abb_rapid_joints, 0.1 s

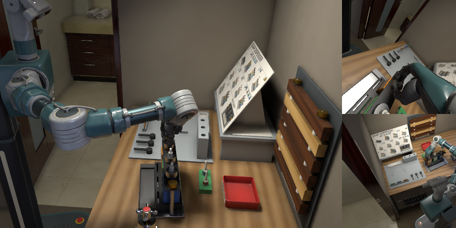R joints 97 62 -93 72 129 -89 -82, 537 -317 155, 0 1 -100, -7 100 1, 28, tips 16 30 123, 24 72 125, 6 73 125, -10 40 63, -21 39 57. Torso joints 655. Base. Camera 357 -1204 750, 18 86 -47, 98 -19 2
MoveAbsJ [97.2,61.8,-92.7,72.3,128.9,-89.4,-82.4], vmax, fine, tool0;
g_MoveTo 27.8;
Set_thumb [15.9,30.0,122.9];
Set_index [23.8,72.2,124.7];
Set_middle [6.2,73.4,124.9];
Set_ring [-10.0,40.2,62.9];
Set_little [-21.2,39.4,56.7];
Set_torso [654.7];
Set_base [0.0,0.0,0.0];

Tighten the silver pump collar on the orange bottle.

MoveAbsJ [97.3,63.3,-92.6,74.3,128.4,-86.8,-78.6], vmax, fine, tool0;
g_MoveTo 12.8;
Set_thumb [16.9,44.7,118.7];
Set_index [23.0,64.6,123.1];
Set_middle [6.3,62.4,122.0];
Set_ring [-10.0,40.2,60.0];
Set_little [-20.5,40.4,55.4];
Set_base [0.0,-0.2,0.0];
